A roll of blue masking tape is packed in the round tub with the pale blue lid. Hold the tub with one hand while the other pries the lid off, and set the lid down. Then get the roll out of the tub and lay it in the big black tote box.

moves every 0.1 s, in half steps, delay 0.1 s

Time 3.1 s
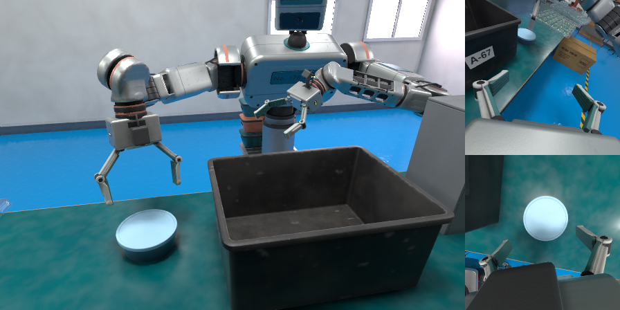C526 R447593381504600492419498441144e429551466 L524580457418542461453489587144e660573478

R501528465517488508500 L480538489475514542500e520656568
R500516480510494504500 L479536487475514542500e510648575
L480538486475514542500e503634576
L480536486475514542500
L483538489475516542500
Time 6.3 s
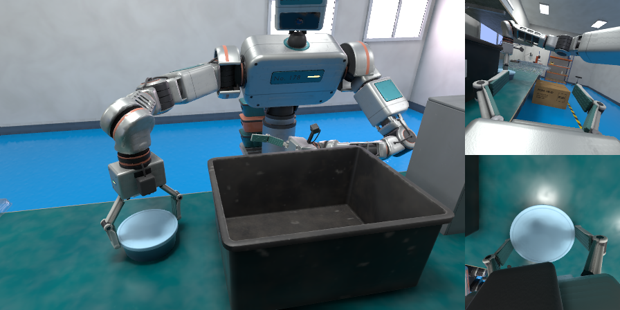C526 R447612376500600500423500437136e439555460 L517594453405479476475500597144e658613500

hold
hold
R500492503
R500482511
R500468534
R501454564
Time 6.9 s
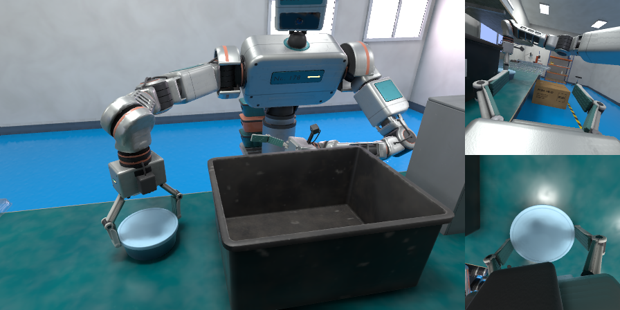C526 R447610378500600500423500437136e436555461 L517594452405479476475500597144e658613499

R501452598
R501454623
R503456636
R507456640
R520458633
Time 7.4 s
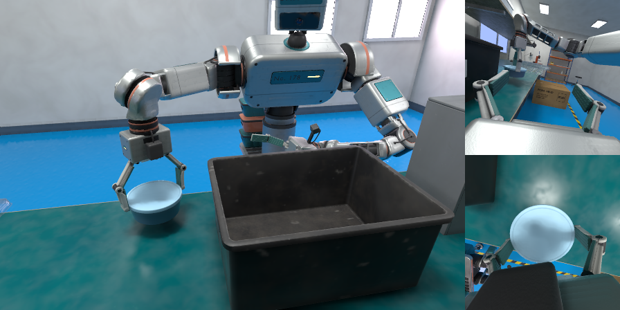C526 R448600401500600499423499437136e417553478 L517594453405479476475500597144e658613499

R534462624
R554466613
R572468603
R595470592
R610472582
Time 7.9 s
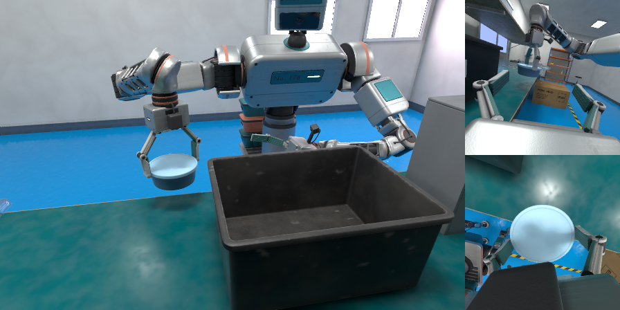C526 R459593424500600499422499437136e409552489 L517594453405479476475500597144e658613499

R622476576
R626476572 L500500500
R629476572
R626476569
R615478564
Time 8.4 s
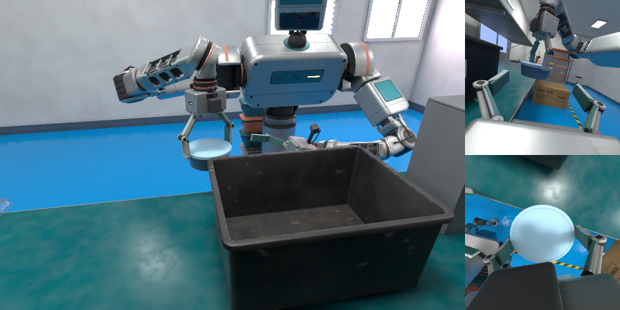C526 R484588440499600499422499437136e416552480 L517594453405479476475500597144e657613500

R596482554
R569486538
R544492524
hold
R508498506
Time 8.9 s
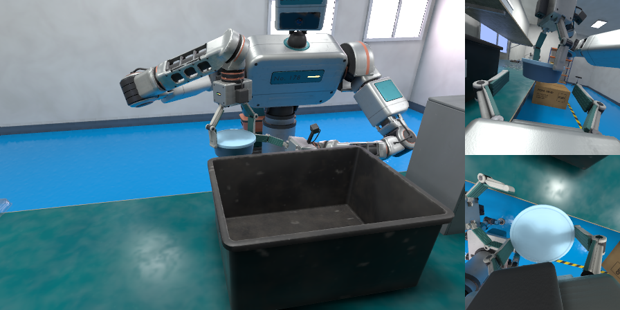C526 R498586448500600500423500437136e424553471 L517594453405479476475500597144e657613500

hold
hold
hold
L489498497
L473496493
L448494487
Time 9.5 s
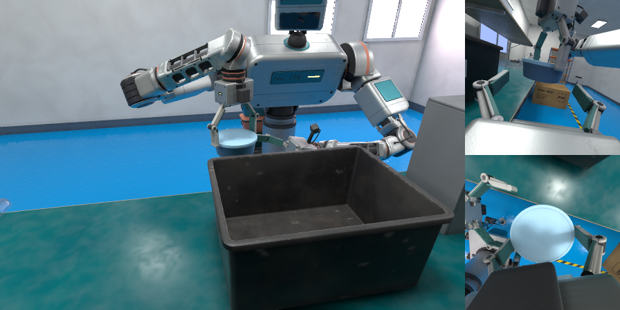C526 R498586448500600500423500437136e424553471 L516594452405479476475500597144e656613499

L428492482
L418492480
L418490480
L434492484
L449492489
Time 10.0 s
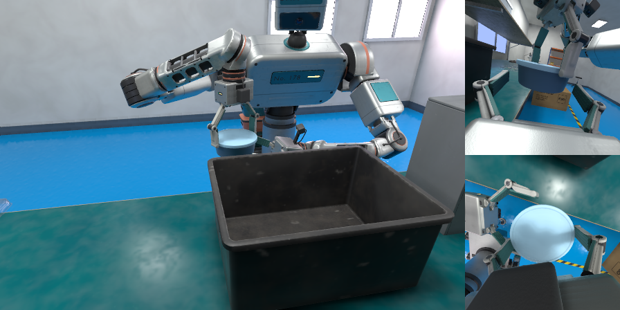C526 R498586448500600500423500437136e424553471 L502592449405479476475500597144e641613494

L470496493
L484498496
hold
L499500499
hold
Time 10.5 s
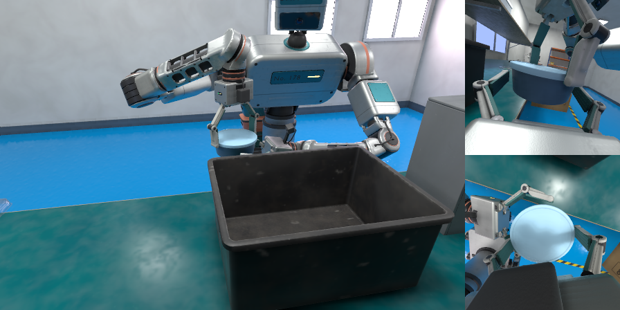C526 R498586448500600500423500437136e424553471 L496592447405479476475500597144e637612493

L500500500500500500462
hold
hold
hold
hold
